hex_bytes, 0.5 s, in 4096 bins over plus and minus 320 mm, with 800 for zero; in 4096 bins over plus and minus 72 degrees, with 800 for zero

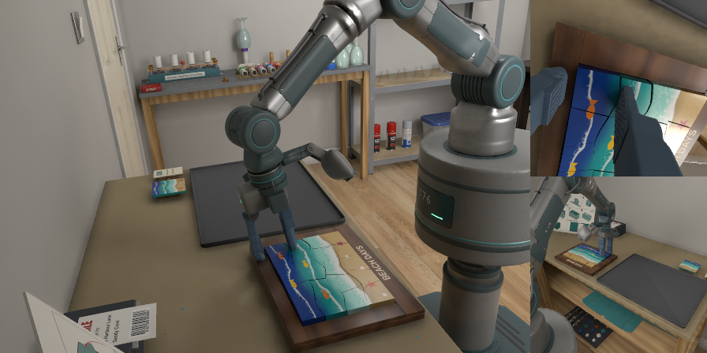R 8 474 753, 19 98 7, 94 -20 26, 52. Base. Camera 515, -3 40 92, 100 8 0

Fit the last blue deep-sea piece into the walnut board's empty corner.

8078127AC8117FC7FF380800800800
